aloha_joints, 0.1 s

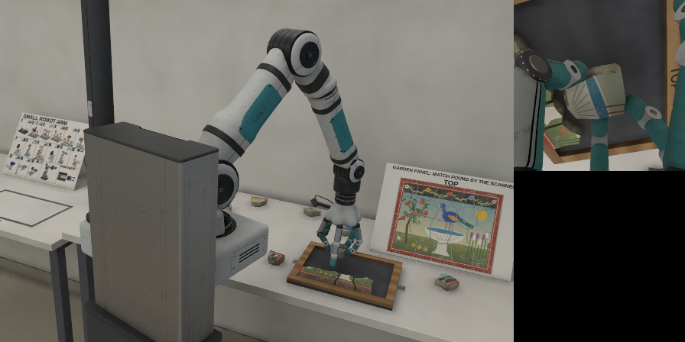R joints 15 35 113 1 31 39, 527 -123 75, 1 0 -100, 58 -81 0, 46, tips 0 -31 146, 91 -29 144, 19 26 146, -18 25 146, -98 -32 141. Torso joints 715. Base. Camera -648 -639 746, 77 55 -33, 59 -80 5
[0.263, 0.608, 1.978, 0.012, 0.549, 0.677, 0.29, 0.000, -0.031, 0.146, 0.091, -0.029, 0.144, 0.019, 0.026, 0.146, -0.018, 0.025, 0.146, -0.098, -0.032, 0.141, 0.715, 0.000, 0.000, 0.000]

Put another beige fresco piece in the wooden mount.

[0.336, 0.607, 2.008, -0.002, 0.526, 0.633, 0.20, 0.000, -0.023, 0.143, 0.089, -0.029, 0.145, 0.014, 0.020, 0.144, -0.013, 0.019, 0.143, -0.099, -0.032, 0.140, 0.715, 0.000, 0.000, 0.001]
